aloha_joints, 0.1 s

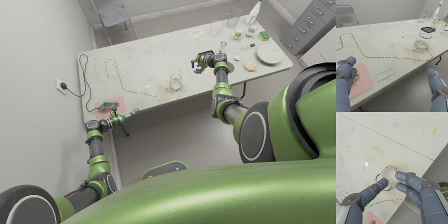R joints 28 29 51 64 -55 93, 701 -415 218, 36 15 -92, -80 -47 -39, 13, tips 0 -16 145, 12 14 146, -12 14 146. L joints 9 2 69 73 -81 0, 569 104 189, 74 -51 -43, -57 -82 0, 126, tips 0 75 145, 12 -74 147, -12 -74 147. Torso joints 802. Camera 91 -20 1044, 39 -13 -91, -31 -95 0
[0.156, 0.041, 1.205, 1.271, -1.409, -0.001, 1.00, 0.000, 0.075, 0.145, 0.012, -0.074, 0.147, -0.012, -0.074, 0.147, 0.495, 0.512, 0.882, 1.119, -0.963, 1.625, 0.10, 0.000, -0.016, 0.145, 0.012, 0.014, 0.146, -0.012, 0.014, 0.146, 0.802]

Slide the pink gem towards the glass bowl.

[0.156, 0.041, 1.205, 1.271, -1.409, -0.001, 1.00, 0.000, 0.075, 0.145, 0.012, -0.074, 0.147, -0.012, -0.074, 0.147, 0.504, 0.512, 0.868, 1.169, -0.921, 1.658, 0.11, 0.000, -0.016, 0.145, 0.012, 0.015, 0.147, -0.012, 0.015, 0.147, 0.802]
